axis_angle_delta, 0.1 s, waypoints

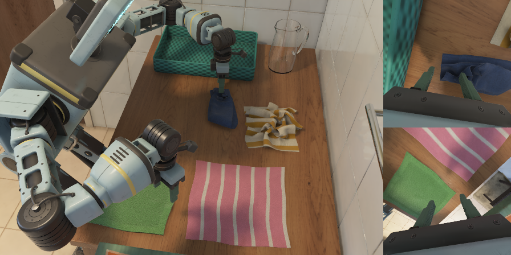R 455 -268 150, -1 0 -100, 86 -51 -1, 60. L 486 372 41, 1 -6 -100, 26 -96 6, 60. Base. Camera 688 -876 1021, -18 69 -70, 97 25 0

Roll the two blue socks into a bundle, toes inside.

right position: 0.0 0.0 0.0
left position: 0.1 -0.3 -3.0; rotation: -0.02 0.00 -1.00 1.0; gripper: 4.5
base: 0.0 0.0 0.0
